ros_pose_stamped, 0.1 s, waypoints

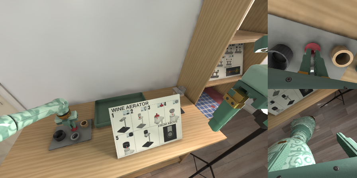R 236 -227 483, 1 0 -100, 0 -100 0, 110. L 502 411 42, -1 1 -100, 32 -95 -2, 9. Base. Camera 122 -1 666, 78 -1 -62, -1 -100 0
right_pose: {position: {x: 0.2359, y: -0.2272, z: 0.4828}, orientation: {x: -1.000, y: 0.000, z: -0.003, w: 0.000}}
right_gripper: {position: 0.1100}
left_pose: {position: {x: 0.5021, y: 0.4109, z: 0.0417}, orientation: {x: -0.987, y: -0.162, z: 0.003, w: 0.007}}
left_gripper: {position: 0.0086}
base: {forward: 0.0000, left: 0.0000, turn_left: 0.000}

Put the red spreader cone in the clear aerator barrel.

right_pose: {position: {x: 0.2353, y: -0.2269, z: 0.4825}, orientation: {x: -1.000, y: 0.000, z: 0.000, w: 0.000}}
left_pose: {position: {x: 0.5087, y: 0.4042, z: 0.1090}, orientation: {x: -0.987, y: -0.161, z: 0.003, w: 0.005}}
left_gripper: {position: 0.0058}
base: {forward: 0.0001, left: 0.0002, turn_left: 0.001}
